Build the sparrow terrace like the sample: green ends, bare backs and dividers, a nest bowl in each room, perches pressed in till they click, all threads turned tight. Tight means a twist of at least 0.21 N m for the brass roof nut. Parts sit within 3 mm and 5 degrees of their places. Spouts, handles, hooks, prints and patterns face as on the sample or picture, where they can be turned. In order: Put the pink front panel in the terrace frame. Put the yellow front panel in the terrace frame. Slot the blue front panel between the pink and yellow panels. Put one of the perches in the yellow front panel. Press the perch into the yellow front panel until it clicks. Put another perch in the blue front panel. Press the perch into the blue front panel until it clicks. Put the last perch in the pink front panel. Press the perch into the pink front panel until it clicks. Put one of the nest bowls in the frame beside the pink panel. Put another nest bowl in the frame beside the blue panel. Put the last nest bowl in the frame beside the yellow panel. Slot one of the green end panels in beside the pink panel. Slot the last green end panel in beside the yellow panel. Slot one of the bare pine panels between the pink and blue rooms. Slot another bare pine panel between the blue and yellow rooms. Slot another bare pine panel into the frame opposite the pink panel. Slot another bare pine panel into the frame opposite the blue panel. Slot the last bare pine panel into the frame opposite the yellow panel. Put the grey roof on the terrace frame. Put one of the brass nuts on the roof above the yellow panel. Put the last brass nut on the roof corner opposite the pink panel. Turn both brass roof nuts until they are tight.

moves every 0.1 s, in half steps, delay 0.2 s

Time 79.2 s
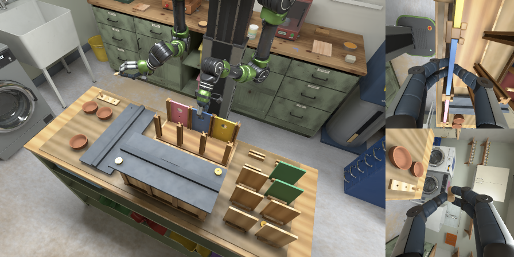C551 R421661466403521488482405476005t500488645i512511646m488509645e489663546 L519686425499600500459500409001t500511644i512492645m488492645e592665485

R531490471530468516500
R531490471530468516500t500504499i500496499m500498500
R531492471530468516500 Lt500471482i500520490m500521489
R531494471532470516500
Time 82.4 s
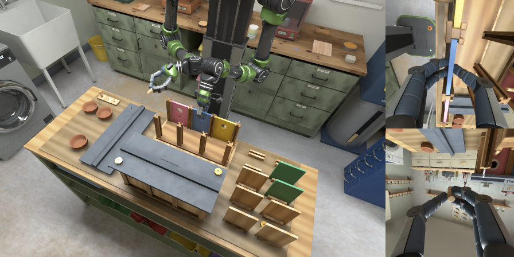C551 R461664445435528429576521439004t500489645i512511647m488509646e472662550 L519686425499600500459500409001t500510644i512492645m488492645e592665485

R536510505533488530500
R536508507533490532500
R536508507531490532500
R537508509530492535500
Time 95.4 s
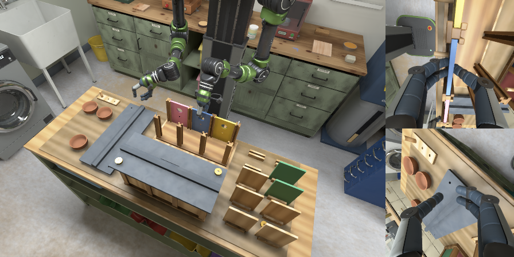C551 R433699467447585497582552525024t500479645i512520647m488520647e489660558 L519686425499600500459500409001t500511644i512492645m488492645e592665485

R367496537497522468500
R366490544496518472500
R365488550495514475500
R368488556494512479500
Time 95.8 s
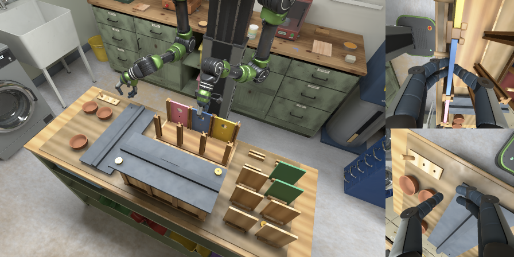C551 R412699472467594505594532512024t500479645i512520647m488520647e495664542 L519686425499600500459500409001t500511644i512492645m488492645e592665485

R371494559492510479500
R377512558491512477500
R386530554493514475500
R412542540495514476500
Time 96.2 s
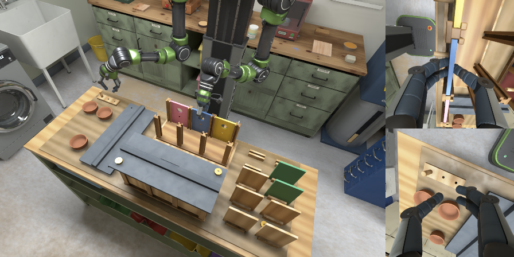C551 R390698481482598503598518503024t500479645i512520647m488520647e486666527 L519686425499600500459500409001t500511644i512492645m488492645e592665485

R440542527496512480500
R470530512498508488500
R489516504499506494500
R498504500
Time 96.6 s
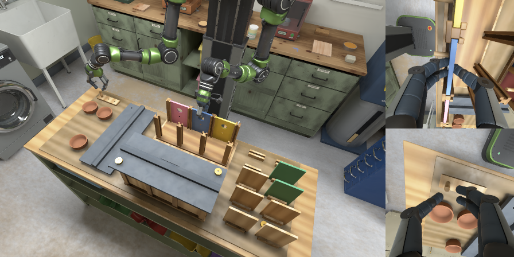C551 R373704488497600500600503495024t500479645i512520647m488520647e471664520 L519686425500600500459500409001t500511644i512492645m488492645e592665485

hold
hold
hold
hold
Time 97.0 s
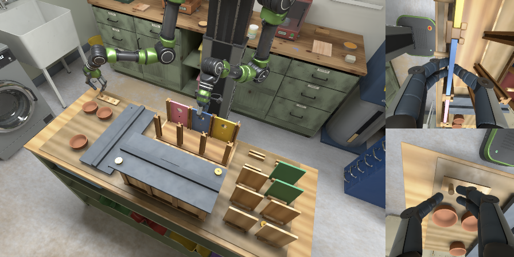C551 R371707489500600500600500492024t500479645i512520647m488520647e468664519 L519686425500600500459500409001t500511644i512492645m488492645e592665485

hold
R504498501
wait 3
R502510498
R504522497t500504500i500496500m500496500
R504530497t500503499i500497499m500498499
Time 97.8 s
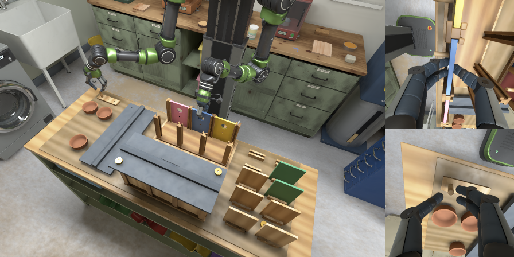C551 R371707489500600500600500492024t500479645i512520647m488520647e468664519 L519686425500600500459500409001t500511644i512492645m488492645e592665485

R504528497500498500500t500503500i500497500m500497500
R502524498t500502499i500498499
R502520498t500505499i500496499m500496499
R502514500t500501500i500499500m500499500
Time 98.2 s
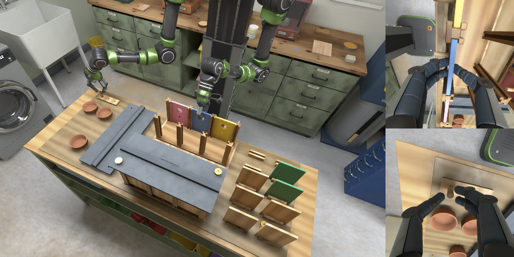C551 R372711489500600500600500492018t500482645i512517646m488517646e469664519 L519686425500600500459500409001t500511644i512492645m488492645e592665485

Rt500503499i500498499m500498499
Rt500498501i500501501m500501501
Rt500502501i500498501m500497501
Rt500502501i500497501
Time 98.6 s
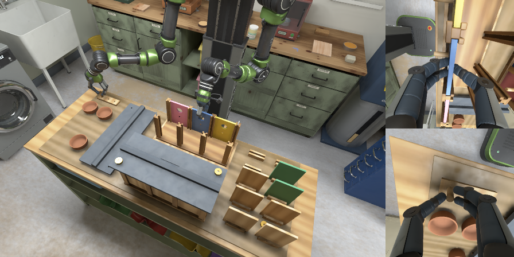C551 R372714488500600500600500493014t500485645i512515646m488515646e469664519 L519686425500600500459500409001t500511644i512492645m488492645e592665485

Rt500504500i500496500m500495500
Rt500501499i500498499m500498499
Rt500504498i500496498m500496498
Rt500501500i500499500m500499500
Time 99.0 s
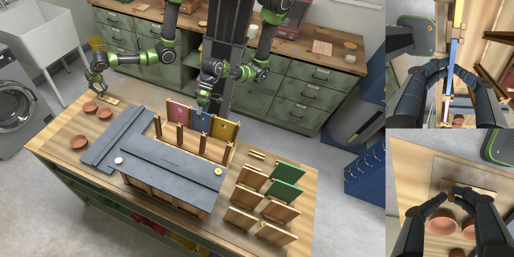C551 R372714488500600500600500493008t500487645i512512647m488512647e469664519 L519686425500600500459500409001t500511644i512492645m488492645e592665485

Rt500503499i500497499m500497499
Rt500505499i500496499m500495499
R502496500
R502488500
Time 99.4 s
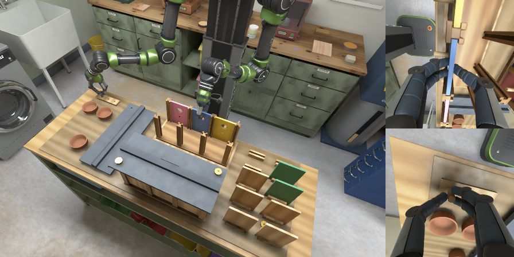C551 R372714488500600500600500493006t500488645i512511646m488511646e469664519 L519686425500600500459500409001t500511644i512492645m488492645e592665485

R502478500
R502466500
R505456495500498502500t500505498
R516448476499490504500
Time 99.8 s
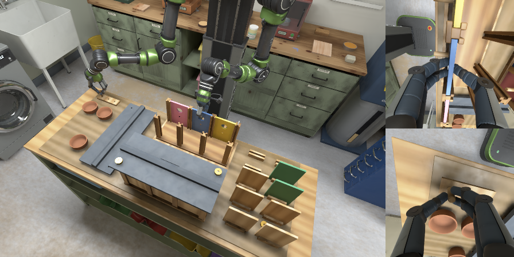C551 R372712488500600500600500493004t500489645i512510646m488510646e469664519 L519686425500600500459500409001t500511644i512492645m488492645e592665485

R534446454496482509500
R554444434495476517500
R570444422495474527500
R580450420497478535500
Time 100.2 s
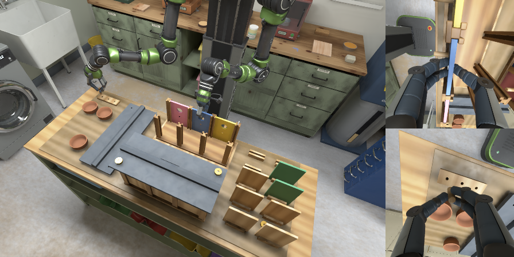C551 R375703483496600499600504500004t500489645i512510646m488510646e470664519 L519686425500600500459500409001t500511644i512492645m488492645e592665485

R587458425496484540500
R591470434494490542500
R596478442495490544500
R603486446495488544500
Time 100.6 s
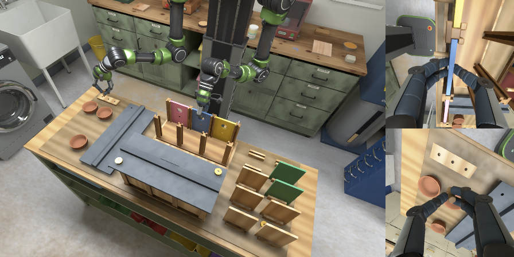C551 R388695469475597495596525512004t500489644i512510646m488510646e483666525 L519686425500600500459500409001t500511644i512492645m488492645e592665485

R610490447496484542500
R616494450496478540500
R621496455495476538500
R625500460495472536500
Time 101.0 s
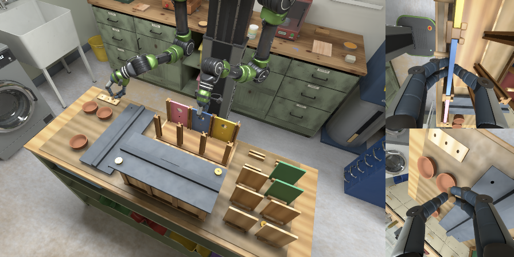C551 R406692460451587490585550518004t500489644i512510646m488510646e494664539 L519686425499600500459500409001t500511644i512492645m488492645e592665485

R626500466497470535500
R626502476497470533500
R625502485495470534500
R623502493492470532500
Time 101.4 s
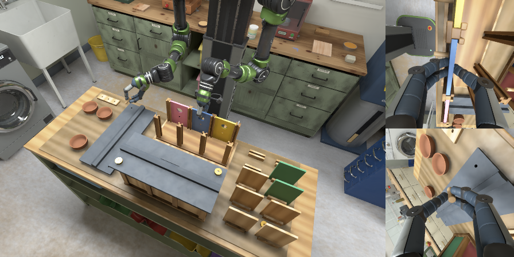C551 R428691453436574478567568530004t500489644i512510646m488510646e490661553 L519686425499600500459500409001t500511644i512492645m488492645e592665485

R621504502490470533500
R617504511488472533500
R614506519486474533500
R608508529486474531500
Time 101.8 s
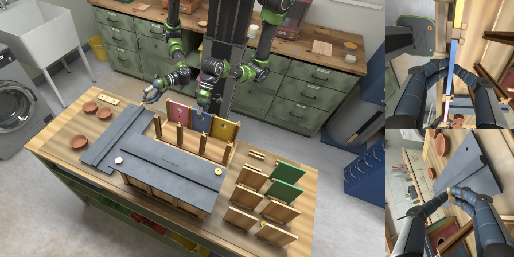C551 R450691451428558462546581536004t500489644i512510646m488510646e477659560 L519686425499600500459500409001t500511644i512492645m488492645e592665485

R603510536484474532500
R594514540482476532500
R588516539482476530500
R580522533482474530500
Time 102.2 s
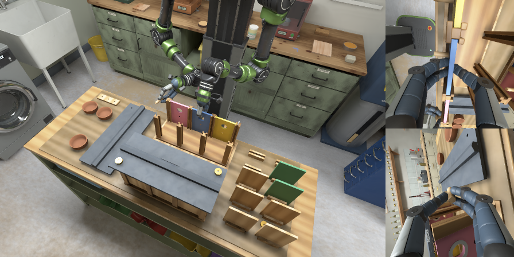C551 R469691456426538445522592533004t500489644i512510646m488510646e461658555 L519686425499600500459500409001t500511644i512492645m488492645e592665485

R575524526484472530500
R568528513486470529500m500495498
R564530503489468527500
R562534491493468526500
